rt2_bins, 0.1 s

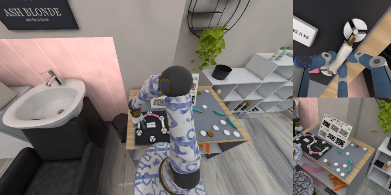R 385 186 54, 4 -1 -100, -1 100 -1, 20, tips 0 -20 146, 14 10 144, -14 10 144. Base. Head -4 47. Camera 19 145 749, 68 -5 -73, -7 -100 0

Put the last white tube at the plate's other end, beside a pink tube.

0 128 128 126 128 128 128 245 128 128 128 128 128 128 128 128 128 128 128 128 128 128
